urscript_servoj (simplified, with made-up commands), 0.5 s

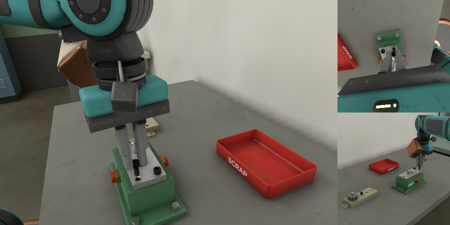R joints 48 -12 110 0 82 -131, 381 -352 114, 0 0 -100, -99 12 0, 12. Camera 279 -635 323, 47 78 -42, 84 -54 -7
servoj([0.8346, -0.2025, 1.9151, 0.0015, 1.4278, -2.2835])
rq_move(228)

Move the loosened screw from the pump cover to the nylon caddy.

servoj([0.6432, -0.2419, 1.8925, 0.0011, 1.4909, -2.0830])
rq_move(255)
